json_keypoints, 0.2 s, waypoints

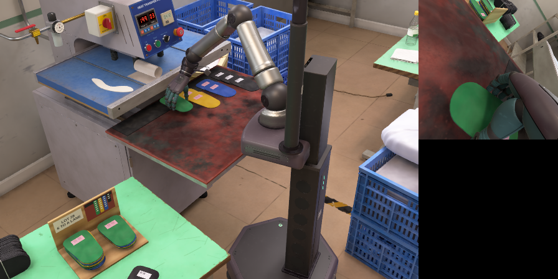R 567 -79 185, 16 0 -99, 14 99 2, 87, tips 15 -11 123, 21 91 125, 4 91 125, -13 90 122, -28 86 109. Base. Camera -477 1481 1296, 41 -71 -58, -88 -47 -5
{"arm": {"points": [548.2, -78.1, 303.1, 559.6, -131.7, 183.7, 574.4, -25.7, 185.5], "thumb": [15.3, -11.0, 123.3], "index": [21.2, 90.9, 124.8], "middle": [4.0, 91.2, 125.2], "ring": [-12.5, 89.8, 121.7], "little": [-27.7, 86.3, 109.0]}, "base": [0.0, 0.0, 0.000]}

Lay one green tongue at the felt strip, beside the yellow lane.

{"arm": {"points": [554.4, -89.1, 279.3, 566.9, -135.9, 160.1, 579.7, -44.4, 161.4], "thumb": [15.2, -4.9, 124.9], "index": [21.1, 89.1, 125.2], "middle": [4.1, 88.1, 125.2], "ring": [-12.5, 89.7, 121.7], "little": [-27.7, 86.5, 109.0]}}
